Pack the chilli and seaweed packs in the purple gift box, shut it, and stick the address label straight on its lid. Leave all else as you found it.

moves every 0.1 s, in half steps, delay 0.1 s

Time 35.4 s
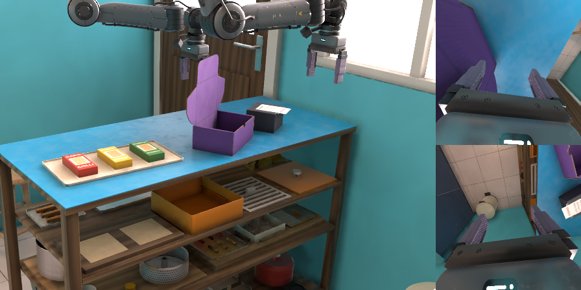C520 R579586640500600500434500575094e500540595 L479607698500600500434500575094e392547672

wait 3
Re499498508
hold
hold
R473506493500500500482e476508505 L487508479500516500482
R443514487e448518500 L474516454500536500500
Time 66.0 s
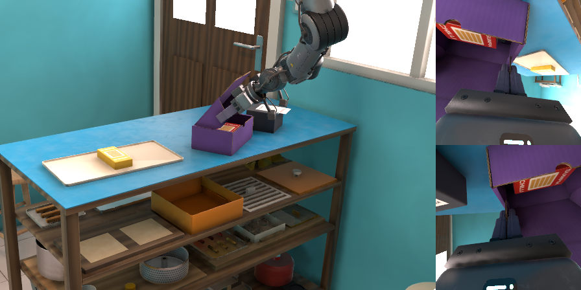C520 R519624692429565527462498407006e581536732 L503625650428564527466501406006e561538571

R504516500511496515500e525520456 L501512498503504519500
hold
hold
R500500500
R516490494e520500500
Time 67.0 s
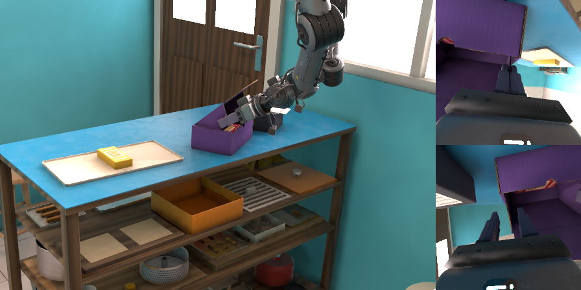C520 R532619688424558529465501406040e601538725 L503628649421553531463499407006e559539574

R539410464484502461500e591466501
R506408459482500460500e571486465
R477420458485500463500e543514425
R459442459489500469500e512534390
R446474458491500479500e490538379
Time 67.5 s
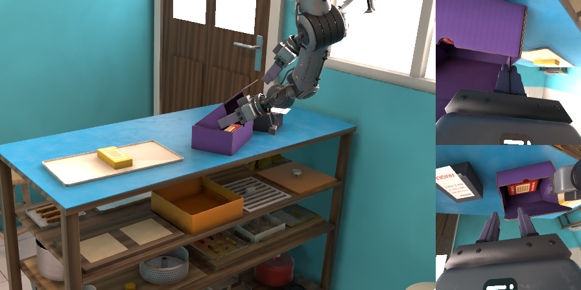C520 R539596678450584519464500407040e622533720 L503628649421553531463499407006e559539574

R443500461495500487500e482530384
R447512467499500493500e480520394
R455516468498500495500e484510404
R480520476499500497500e502498434
R504524486e519490475
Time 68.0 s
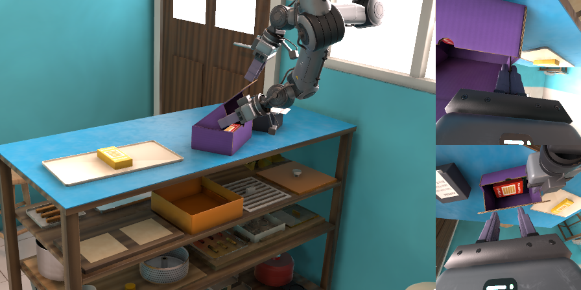C520 R524595667462591514464500407040e618540686 L503628649421553530463498407006e560539574

R518522493502500505500
R518516494505500509500
R513510495503500508500
hold
hold
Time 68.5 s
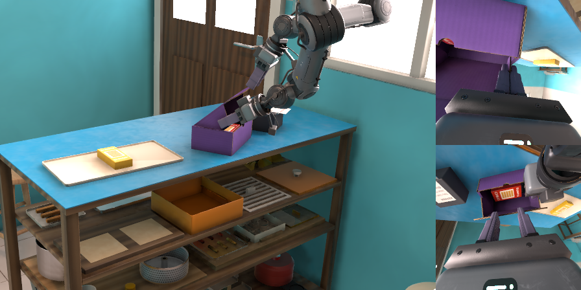C520 R527600665457589517464500407040e623537688 L503628649421553531463498407006e559539574

hold
L500498500500500500518
hold
hold
hold
hold
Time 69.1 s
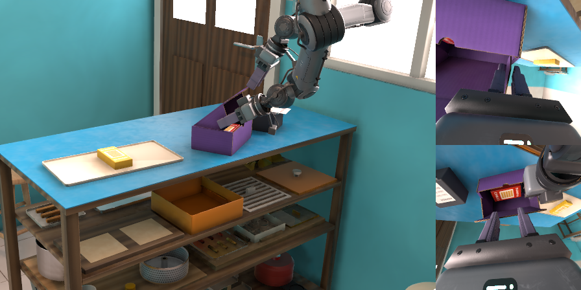C520 R527599665457589516464500407040e623537688 L503627649421553531463499407024e560539574

hold
L509496495
L529482488
L538468477493502495500
L523458462481510483500
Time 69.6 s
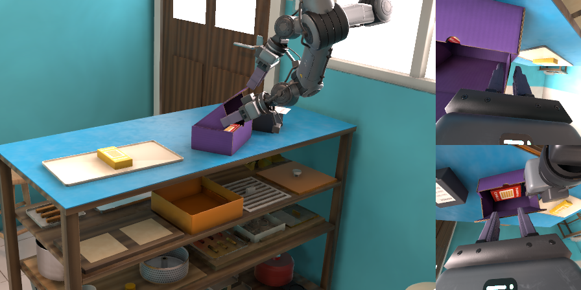C520 R527599665457589516464500407040e623537688 L509624646422555530463497407024e563537570

L495452450469518470500
L470454448460526461500
L453462463456532460476
L437476489456542464500
L425488514459548469500
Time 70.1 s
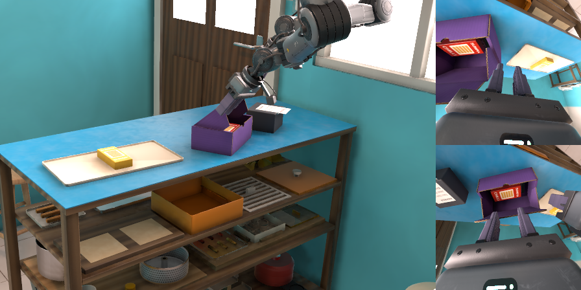C520 R527599664457589516464500407040e623537688 L500613636453586521435482426022e554535551

L415500536462554473500
L418510555464558476500
L428518567468560482500
L443528582473562486500
L466538601479564493500
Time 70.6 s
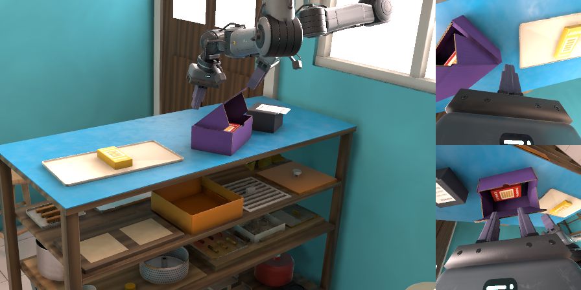C520 R527599665457589516464500407040e623537688 L480617652479597509404481479000e530545569

L483544612483564499500
L498550608487558501500
L512556594492550503500
L531562572497536503500
L538560544498522506500
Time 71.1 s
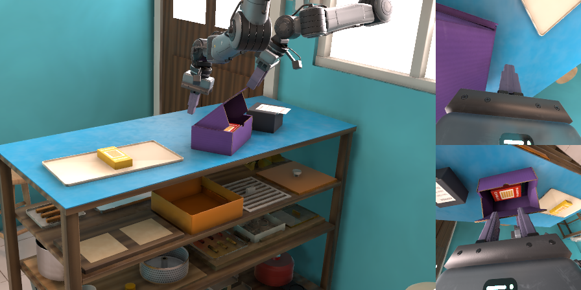C520 R527599665457589516464500407040e623537688 L479630677482598507406480529000e518546591

L533542518503510512500
R499502502502500505500 L521522502507502514500
R495506502507500518500 L512510497504500510500
R495510502512500529500 L504502502502500505500
R497514501512500533500
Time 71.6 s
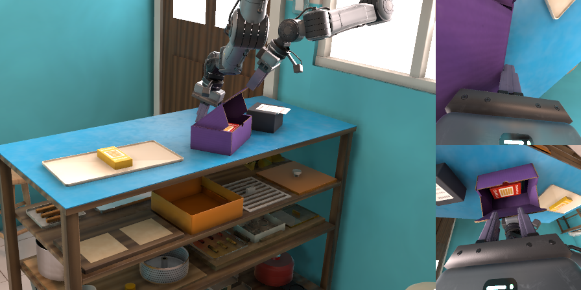C520 R527600665449584520464500407040e625537690 L485637681473596510411471535000e518545597

R503520499513500531500 L503502499
R505528498511498526500
R504532500507498518500
R500536500505500513500 L503502497500500500500
R495540502504500510500
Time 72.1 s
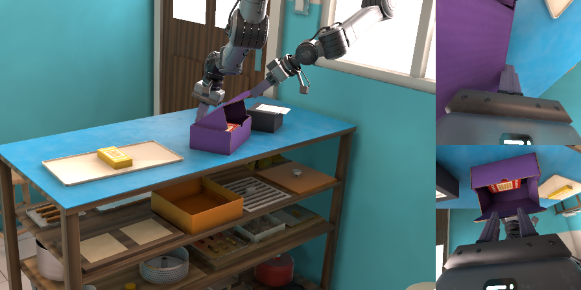C520 R530606664431568526464500407040e628535694 L485637681473596511411471534000e517545597

R489542506503500508500
R483542508503500508500
R482542507504500510500
R483538508504500510500
R479534509503500508500
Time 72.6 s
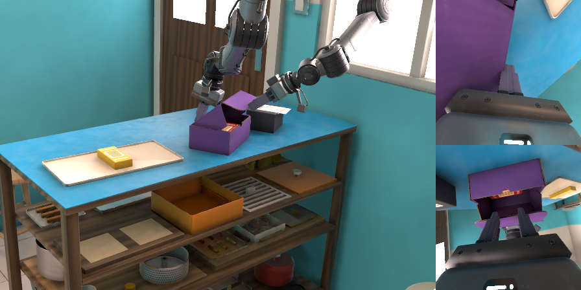C520 R528617664426561529464500407040e624537691 L484637681472596511411470534000e517545597

R474532511504500506500 L506504496500500500500
R472530510e467514497 L506504496501500503500
R474526511499500502500 L506504496500500504500
R475520509 L506504496502500505500
R479518509 L503504497502500505500
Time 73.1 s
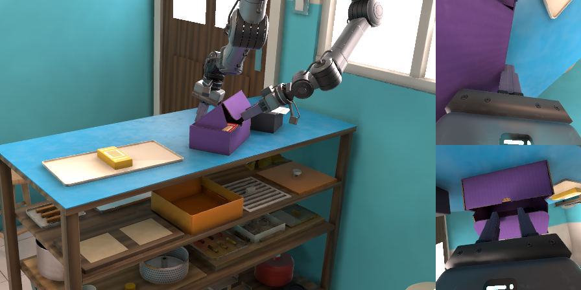C520 R522626667424558529464500407040e616541689 L485637681471595511411469534000e517545596

R481518505498500495500 L503504497503500508500
R485514505498500490500 L503504497502500510500
hold
R497502501499500497500 L503504497
hold
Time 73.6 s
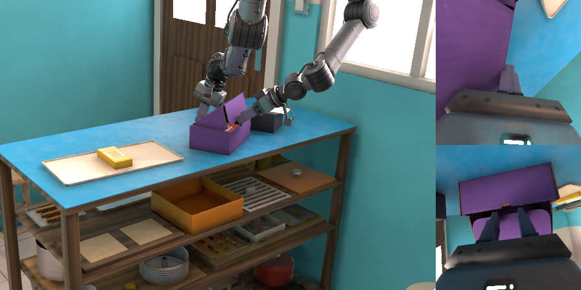C520 R519629668426562528464500407040e614542689 L485637681467593513413464534000e517545596

R497500501
hold
Le483498495
Le466496492
Le465496492
L501504498501500503500e467496495
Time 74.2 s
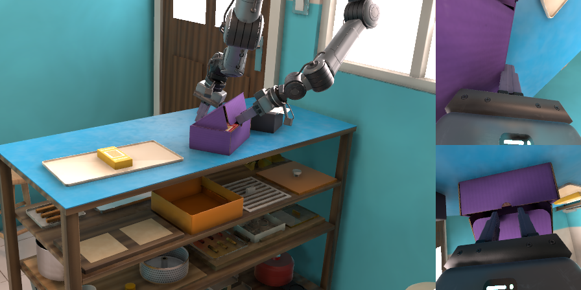C520 R519629668427562528464500407040e614542689 L485637681467593513413464533000e513545595

R495498502 L496502500504500510500e475496498
R492498503 L493502501506500516500
R495498502 L491502501507500520500
R498498499 L491500501509500521500
R501500498 L493500501509500521500
